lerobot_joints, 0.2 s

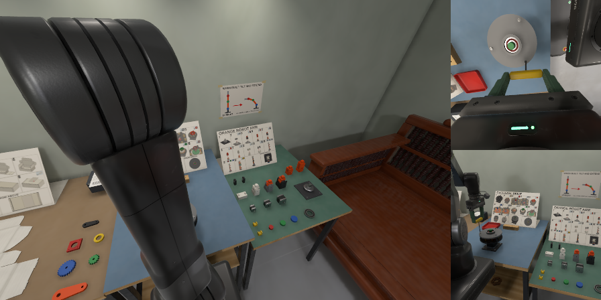R joints -26 11 118 0 52 -61, 344 64 208, 0 0 -100, -100 6 0, 71. Torso joints 482. Base. Camera -87 -29 740, 77 -27 -58, -33 -94 0
{"j1.pos": -25.5, "j2.pos": 10.7, "j3.pos": 117.6, "j4.pos": 0.1, "j5.pos": 51.5, "j6.pos": -61.1, "grip.pos": 64, "t1.pos": 481.8, "forward.pos": 0.0, "left.pos": 0.0, "turn_left.pos": 0.0}

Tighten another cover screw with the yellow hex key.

{"j1.pos": -25.6, "j2.pos": 10.7, "j3.pos": 117.8, "j4.pos": -0.3, "j5.pos": 51.3, "j6.pos": -88.2, "grip.pos": 56, "t1.pos": 481.8, "forward.pos": 0.0, "left.pos": -0.1, "turn_left.pos": 0.0}
